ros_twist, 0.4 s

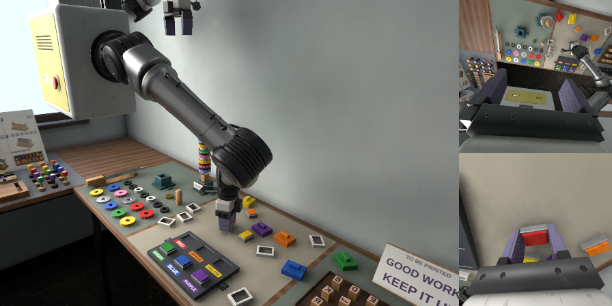R 290 -327 24, 0 0 -100, 89 46 0, 43. L 340 0 638, 0 0 -100, 0 -100 0, 94. Base. Camera -303 -949 583, 65 68 -34, 73 -69 2

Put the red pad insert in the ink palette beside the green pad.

right_twist: {linear: {x: -0.063, y: 0.014, z: 0.053}, angular: {x: 0.01, y: 0.02, z: 0.58}}
right_gripper: {position: 0.039}
left_twist: {linear: {x: 0.000, y: 0.000, z: 0.000}, angular: {x: 0.00, y: 0.00, z: 0.00}}
left_gripper: {position: 0.094}
cmd_vel: {linear: {x: 0.000, y: 0.000}, angular: {z: 0.000}}
